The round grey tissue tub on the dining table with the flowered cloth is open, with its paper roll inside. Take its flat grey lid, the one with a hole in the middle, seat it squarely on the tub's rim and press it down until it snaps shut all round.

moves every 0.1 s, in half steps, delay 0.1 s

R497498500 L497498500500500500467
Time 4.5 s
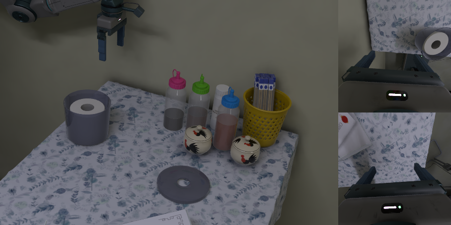C534 R416687385500600500463500407110e342651434 L466682611500600500463500407110e390662647

L508498483498502496500
L521496456494508491500
L535494424491512488500
L546492397491518488500
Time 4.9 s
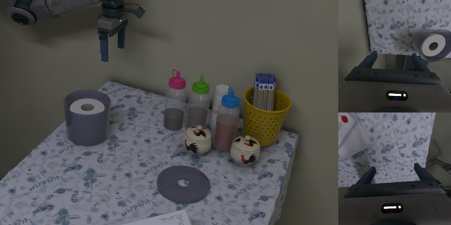C534 R416687386500600500463500407110e342651434 L468682607503600498460499408087e390663645

L552492381491520488500
L555490374490520487500
L557488375488520486500
L556486377488520486500
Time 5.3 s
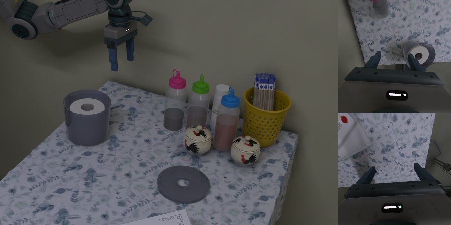C534 R416688385500600500463500407110e342651434 L478682588509599491450497413077e396666625

L556486377488520486500
L556486377489520484500
R499496502 L557486375488522483500
L557486375488522483500
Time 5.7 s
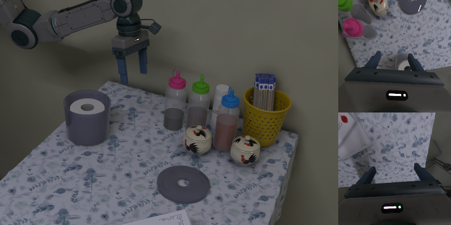C534 R416687385500600500463500407110e342651434 L488680567516597484440496420077e401664606

L557486375486520485500
L556486377486520485500
L556488377486520485500
L554490375488520483500
